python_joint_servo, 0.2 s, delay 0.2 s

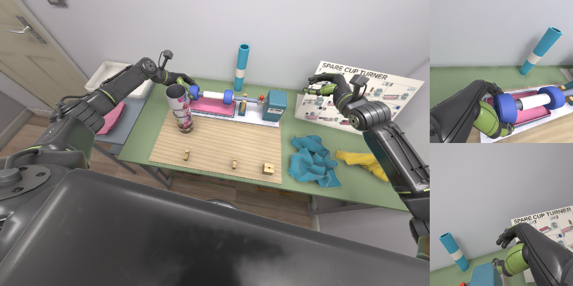R joints 33 48 -36 99 36 -30 81, 616 -209 991, 44 71 -55, 89 -41 19, 29, tips 15 25 125, 24 68 126, 6 69 125, -10 41 66, -21 39 59. L joints 51 43 -54 60 99 -51 20, 600 249 862, -16 -73 -67, -95 -6 30, 61, tips 16 -9 125, 24 -86 126, 6 -84 125, -10 -43 56, -22 -42 50. Torso joints 449. Base. Head 14 62. Camera 87 16 1399, 46 12 -88, 25 -97 0
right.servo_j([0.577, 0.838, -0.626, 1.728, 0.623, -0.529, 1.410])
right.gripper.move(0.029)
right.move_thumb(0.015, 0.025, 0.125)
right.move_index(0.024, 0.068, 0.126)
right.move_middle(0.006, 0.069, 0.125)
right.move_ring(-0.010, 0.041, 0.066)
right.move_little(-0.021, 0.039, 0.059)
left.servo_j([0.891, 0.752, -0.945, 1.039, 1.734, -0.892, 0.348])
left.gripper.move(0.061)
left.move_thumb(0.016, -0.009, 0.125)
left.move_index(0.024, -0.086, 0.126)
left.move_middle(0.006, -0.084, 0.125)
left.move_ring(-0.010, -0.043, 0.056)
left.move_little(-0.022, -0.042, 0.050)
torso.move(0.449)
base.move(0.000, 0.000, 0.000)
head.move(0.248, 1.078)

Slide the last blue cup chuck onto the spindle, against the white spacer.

right.move_little(-0.021, 0.039, 0.060)
left.servo_j([0.891, 0.740, -0.963, 1.080, 1.693, -0.862, 0.420])
left.gripper.move(0.046)
left.move_thumb(0.018, -0.037, 0.121)
left.move_index(0.023, -0.072, 0.124)
left.move_middle(0.006, -0.071, 0.123)
left.move_little(-0.021, -0.042, 0.050)
head.move(0.248, 1.076)
